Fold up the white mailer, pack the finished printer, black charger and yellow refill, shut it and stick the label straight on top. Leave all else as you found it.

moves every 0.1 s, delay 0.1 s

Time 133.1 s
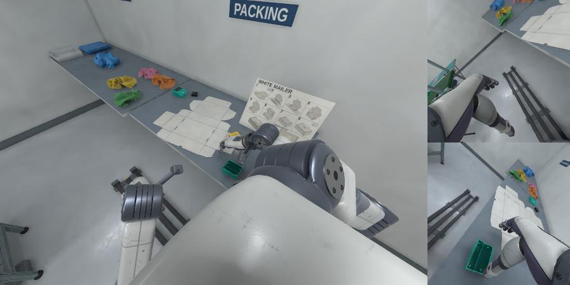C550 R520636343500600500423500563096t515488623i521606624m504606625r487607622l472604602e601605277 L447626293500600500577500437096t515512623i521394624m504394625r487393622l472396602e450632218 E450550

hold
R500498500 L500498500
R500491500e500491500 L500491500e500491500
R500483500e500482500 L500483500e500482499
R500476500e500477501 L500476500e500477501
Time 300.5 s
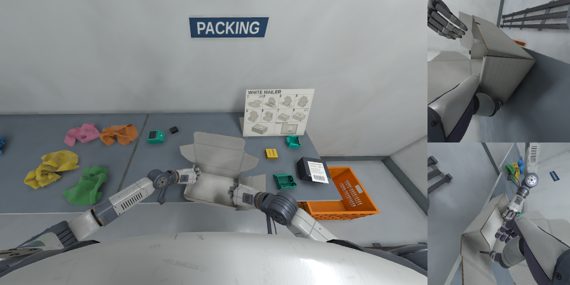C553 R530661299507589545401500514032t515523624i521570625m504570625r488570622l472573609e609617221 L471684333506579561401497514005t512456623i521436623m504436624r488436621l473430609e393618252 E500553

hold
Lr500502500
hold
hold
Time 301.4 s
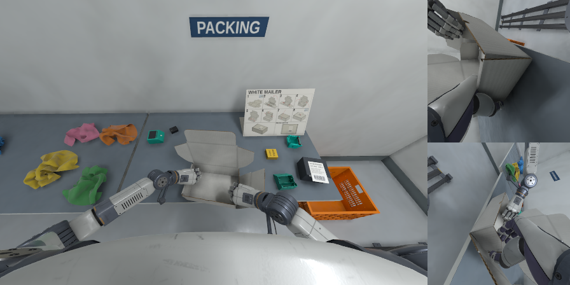C553 R530661300507589545401500514032t515523624i521570625m504570625r488570622l472573609e609617222 L471685333506579561401497515005t512456623i521436623m504437624r488438621l473430609e394618252 E500553

hold
hold
R501491507497501502500t500489500i500512500m500512500r500511500l500510500 L501513498t505484494i500501500m500502500r500499500
R503482511494502504500t500482500i500519500m500519500r500513501l501516500 L501509498t504488495i500499500m500501500
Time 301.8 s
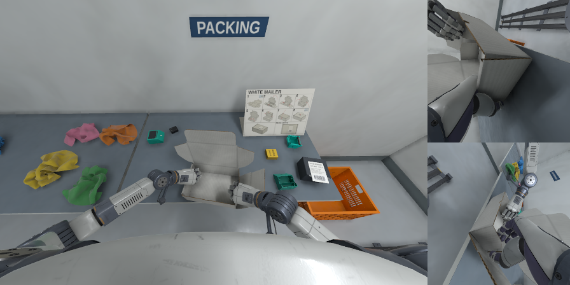C553 R530659301506590543401499515043t515518624i521576626m504576625r488576622l472578609e610617222 L471684332506579561401496515005t512457623i521436624m504436624r488437622l473430609e394618252 E500553

R507478513493503505500m500516500r500513500 L502504499t504490496m501500500
R509479511493503505500m501509500r500510500e509495513 L502499498503501500500t503492497i500498501
R515481510492503506500r500507499 L503495498t503493498
R521484510492503508500m500501500l500501500 L503493498t502495498m500501500
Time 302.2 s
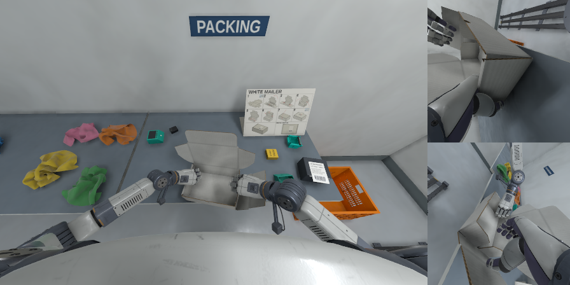C553 R534651304501594534402494519068t515505624i521589625m504588625r488588622l473589609e614615227 L472683331506578562401495515007t514456623i521433624m505435625r488436622l473430609e394618249 E500553

R531489507492501510500 Lt501498499i500498500m499500500
R539494505493500512500l499502500e537457499 L500498500t502496499
R544498502494499512500l500501500e534453493
R545500500495499512500e525459490 Lt502494498
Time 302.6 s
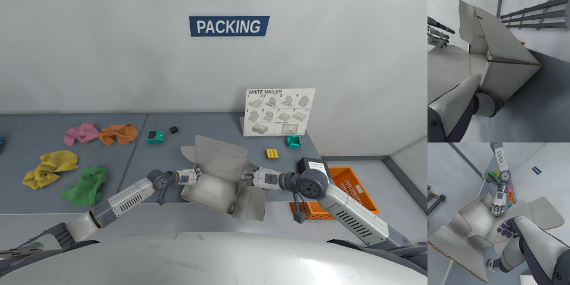C553 R548648306486596524404481521069t515505624i521589625m504589625r488590621l473590609e628598228 L472682331506577563401495516010t514458624i521432625m504435625r488434622l473430609e393617249 E500553

R544502497495500513500e515470485 Lt502494498
R543505495494501513500e504487480
R542510493494501513500e494502479
R540515493495501514500e489512482
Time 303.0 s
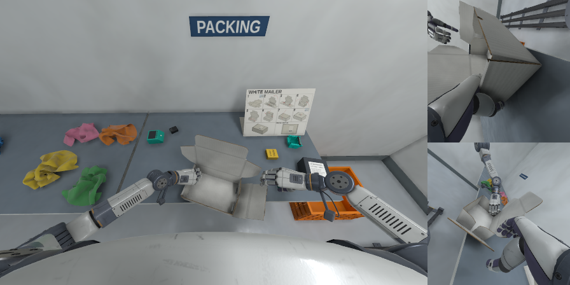C553 R566650304469594517409466524069t515505624i521589625m504589625r488590621l473591609e631591221 L472682331507577563401495516010t514458624i521431625m504434625r488434622l473430609e393617249 E500553

R531523493497501515500
R520531495499502516500
R509537496501502515500
R501538497503501512500
